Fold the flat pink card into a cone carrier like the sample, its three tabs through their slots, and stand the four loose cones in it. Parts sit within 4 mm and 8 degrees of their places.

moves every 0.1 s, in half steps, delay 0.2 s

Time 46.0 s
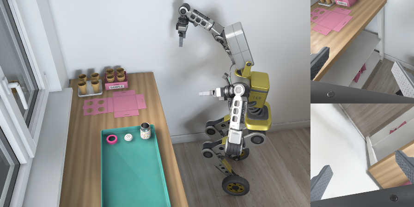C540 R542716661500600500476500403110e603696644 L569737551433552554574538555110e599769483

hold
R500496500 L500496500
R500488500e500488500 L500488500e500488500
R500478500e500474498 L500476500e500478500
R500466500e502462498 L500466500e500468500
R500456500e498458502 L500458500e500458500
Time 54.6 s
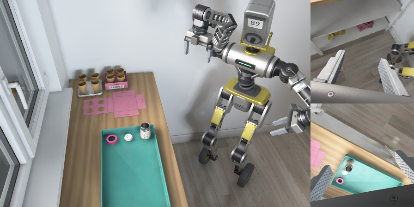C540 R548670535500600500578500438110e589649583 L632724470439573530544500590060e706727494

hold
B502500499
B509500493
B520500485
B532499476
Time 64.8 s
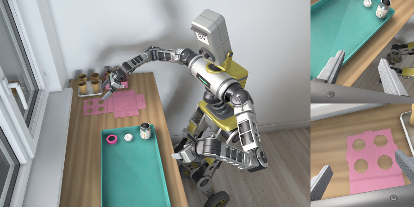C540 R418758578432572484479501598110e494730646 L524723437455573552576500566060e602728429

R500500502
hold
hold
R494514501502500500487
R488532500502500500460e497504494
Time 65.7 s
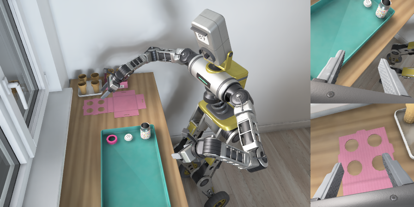C540 R415764581431572488482500598068e494731646 L524723437455573552576500566060e602727429

R486552498
R491534497
R496516499
hold
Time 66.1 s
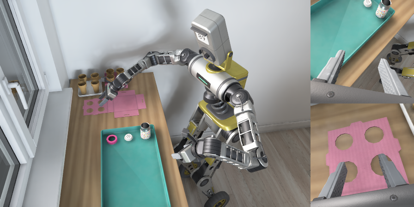C540 R410779580432572489483500599056e494737642 L524723437455573552576500566060e602727429

hold
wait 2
R498504500500500500497
R498508500
R500514500500498500497
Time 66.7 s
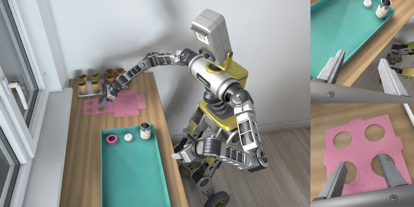C540 R410781580432572489483500599056e494738641 L524723437455573552576500566060e602727429

R500514500
R500512500500500500497
R500508500
R500504500500500500497
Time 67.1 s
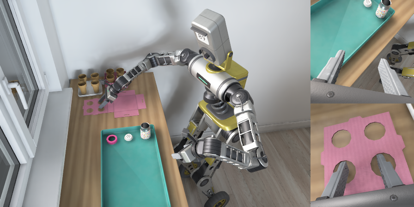C540 R409783580432572488482500598050e494739641 L524723437455573552576500566060e602727429

hold
R500504500500500498497
hold
R500504502502500500497
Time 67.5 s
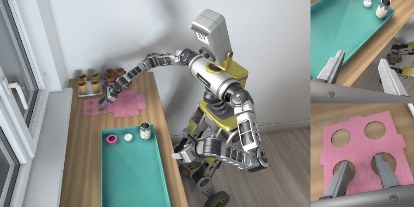C540 R409784580431572488482500598041e494739641 L524723437455573552576500566060e602727429

hold
R500504500500500500497
hold
R500504502500500498497
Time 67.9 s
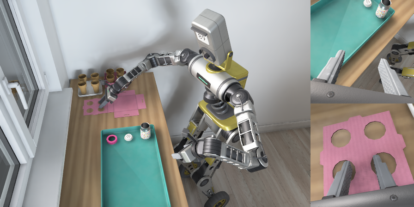C540 R409784580431572488482500598035e494739641 L524723437455573552576500566060e602727429

hold
R500504500502500500497
hold
R500504500500500500497
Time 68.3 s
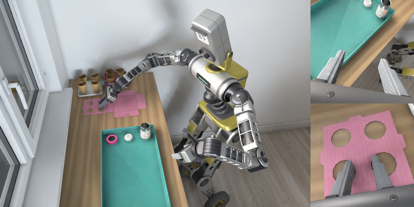C540 R409784580432572488482500598029e494739641 L524723437455573552576500566060e602727429

hold
R500504500500500498497
hold
hold
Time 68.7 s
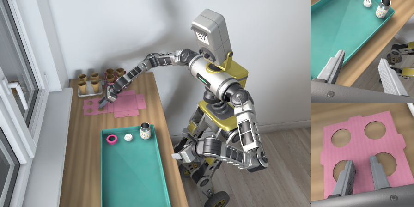C540 R410784580431572488482500598027e494739641 L524723437455573552576500566060e602727429

R500504500500500500497
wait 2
R500498500
R502490502
R506466501
R508440501
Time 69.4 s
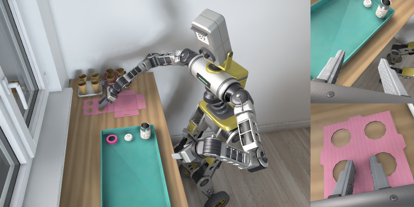C540 R410784580432572488482500598027e494739641 L524723437455573552576500566060e602727429

R512416500 L494500503506498497500
R514400502 L485500506513494494496e492496499
R516396498 L473500510523488490500
R519402489 L465498511532484485496
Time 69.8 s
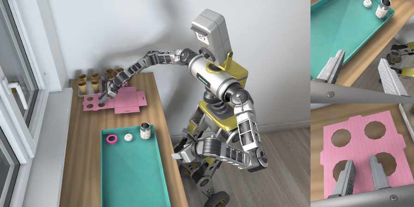C540 R411772580432572488483500598027e494735643 L524723437456573552575498566060e601727429

R524422460500494498500 L460498514536484484500
R532444430500488498500 L460498514536484484497
R540458407500484500500 L459498512536482484500
R542464396500484500500 L457498513536482484497
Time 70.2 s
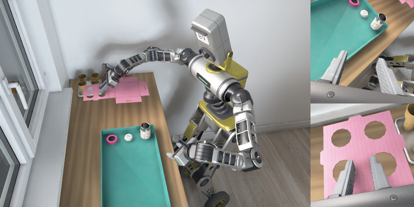C540 R416752577432572487481500598027e491730643 L517723439457565563567477570051e595728430

R544468392500484500500 L457496513536484484500
R544468392500482500500 L457496513536484484496
R546468392500482500500 L459498512536482484500
R544468394500482500500 L459498512536482484497
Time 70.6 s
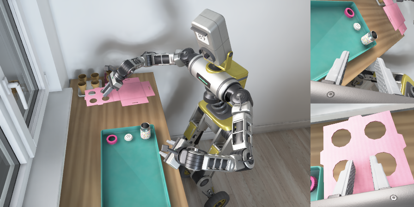C540 R425743556434572479470500595027e484732629 L508723442455551573554450568045e588730431

R544468394500482500500 L457496513538482484500
R544468394500482500500 L457496511536482484497
R544468392500484500500 L457498511536484484500
R546468394498484500500 L457498511536484484496
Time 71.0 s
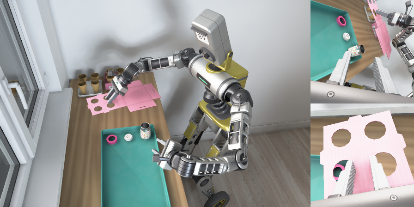C540 R435737533438572471457500590027e478732611 L499722445450536579538427557038e583733433

R546468394498482500500 L457496511536482484500
R544468394500482500500 L457496509536482482497
R544466394500482500500 L457496509536484484500
R546468394500482500500 L457498509536484484497
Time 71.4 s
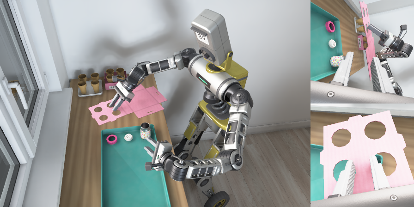C540 R445730510442572463446500584027e476728592 L489721447444521580522410539031e579736436

R544468396498484500500 L457496509536482484500
R543468400498484500500 L459496506534482485500
R534476422500486500500 L468498505526488488500
R522484448500490500500 L478500503519492493500
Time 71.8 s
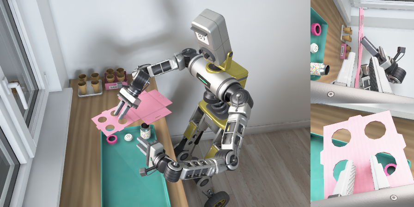C540 R455723487447572456436500577027e479721572 L480720449435507576507401515025e576740439

R510492476
L498498502502498500500
L500498500
hold
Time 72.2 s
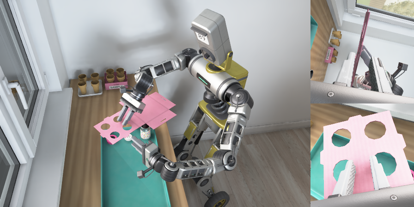C540 R460719475450572452430500572027e482716563 L475720450431500572500400500025e575742440

hold
L491502509
L483502519500500498496
L474502526
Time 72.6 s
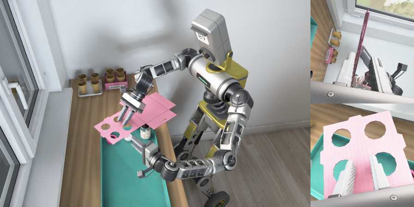C540 R460719475450572452430500572027e482716563 L475720449430500572500400500025e575742440

L468502531500502500494
L467502534
L469500533
L476500526
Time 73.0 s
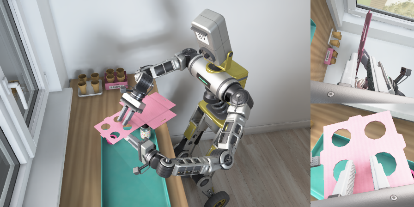C540 R460719475450572452430500572027e482716563 L470721455431500572500400500018e571742442

L484500517
L493500507
L498500500502498500497
L500500500500500500497
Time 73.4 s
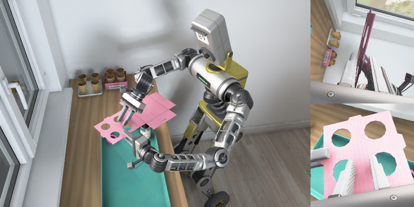C540 R460719475450572452430500572027e482716563 L464721461431500573500400500018e567742444

L502500500500500500485
L500500500
hold
hold
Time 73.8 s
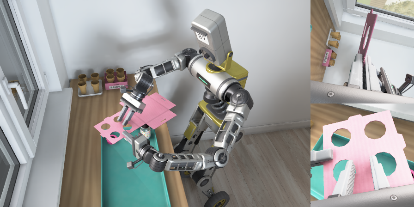C540 R460719475450572452430500572027e482716563 L464721461431500572500400500001e567742444

hold
hold
R500500500500500500518
hold
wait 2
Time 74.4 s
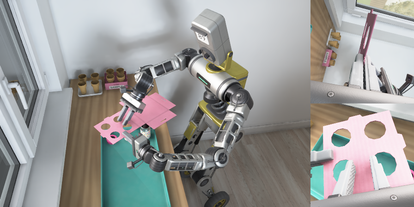C540 R460719475450572452430500572038e482716563 L464721461431500572500400500001e567742444

R502492502
R505480503
R508464511500496500500
R512450522502488502500 L500502498502500498500
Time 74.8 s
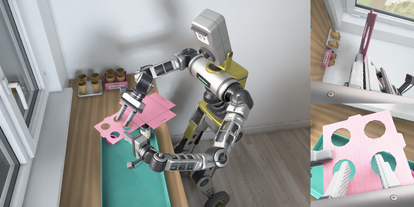C540 R460718475450572452430500572045e482716563 L464721460431500572500400500001e567742444

R508450535505466507500 L495504497503500495500
R503460546508436513500 L493506495507500493500
R499474557510416515500 L493508495509500491500
R497478561508410515500e477512572 L493508493509500491500
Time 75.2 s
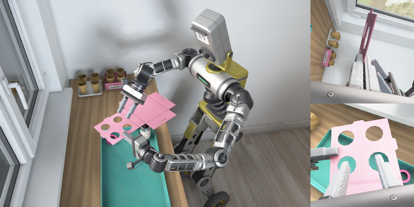C540 R462709479454572448422497563045e480712566 L464721460431500572498400498001e567742444

R501478561508408515500e486510553 L493508493507500493500
R503478560506408513500 L493510493507500493500
R506478564498410514497 L493508493509500491500
R508478566485416519500 L493508493509500491500
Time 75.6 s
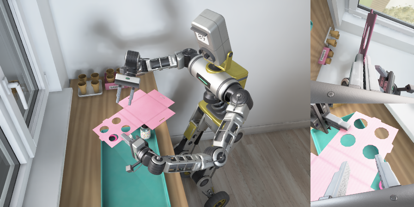C540 R462704492486573433401484504045e475713581 L462723459431500572492401492001e565741445

R512478567471420519495 L493508495509500491500
R517478568462422518500 L493510493509500491500
R521480568456426517495 L493508493509500491500
R525480567454426517500e501524522 L493508493509500493500
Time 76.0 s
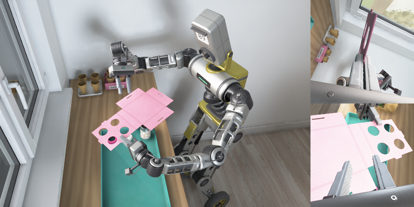C540 R464699506521566428420469448036e474716589 L461725457431500572485402486001e564740445

R526484561450434516500e503526518 L493508495509500493500
R526490549441446513500 L493508495509500491500
R528500534431460511500 L493508495507500491500
R529508520424474506500 L493508493507500491500
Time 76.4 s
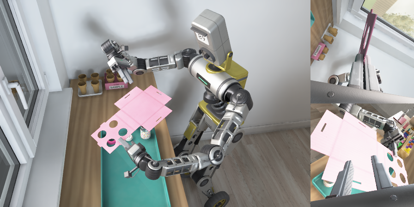C540 R468694520553545428459439432031e474722595 L459727456431500572479404480001e562739446

R526510512432484503500 L495506495507500493500
R520508509448490502500 L497504496505500495500
R513504504468494501500 L498504498
R506502501
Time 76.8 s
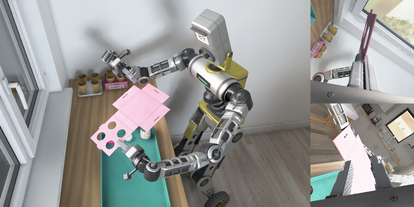C540 R474695526568510427475410465031e480740596 L458728455431500572473407475001e560738447

L500500500
hold
hold
hold
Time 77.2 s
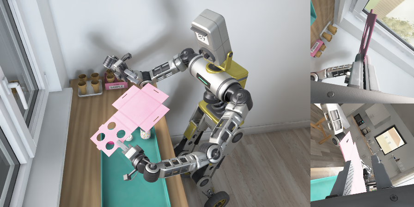C540 R476696527569500428476405478031e482745595 L458729454431500572472407474001e559738447

R508512499
R515524496498500502497
R527536492498502502500
R536542484498502502491
R538530474
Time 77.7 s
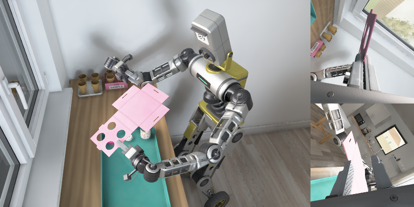C540 R478699526569500428477405478028e485749596 L458729454431500572472407474001e560738447

R537514468500500500497
R530504471
R521500479
hold
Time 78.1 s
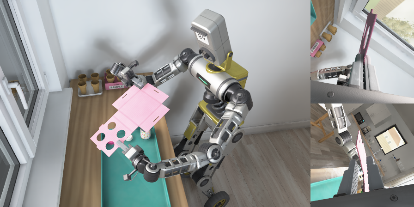C540 R485704521569500427477405479016e488754595 L458729454431500572472407474001e560738447

R503500495
hold
R500500500500500500484
hold
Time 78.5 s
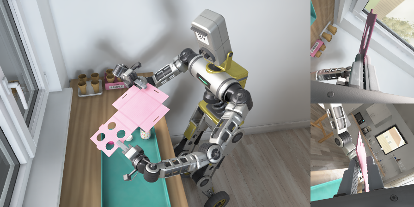C540 R488704518569500427477405479016e489754594 L458729454431500572473407474001e560738447

hold
hold
hold
hold
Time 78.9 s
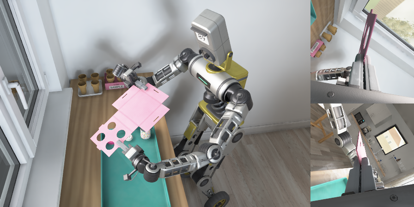C540 R488705518569500427477405479001e489754594 L458729454431500572472407474001e560738447

R500500500502500498500 L498492498493500507500
R498502500505500495500 L493482495484500517500
R498504500511500490500 L491466493472500529500
R496506501514500486500 L491456493462500540500
R496506501515500481500 L493450497457500547500
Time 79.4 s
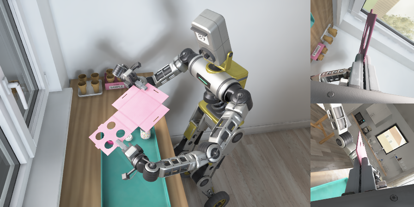C540 R488705518569500427475406476001e489754594 L457726454431500572480404481001e559736447

R496506501517500481500 L496448501453500550500
R496506501517500481500 L501446506453500550500
R496506501517500481500 L505448509453502550500
R496508499517500481500 L510450513453502552500
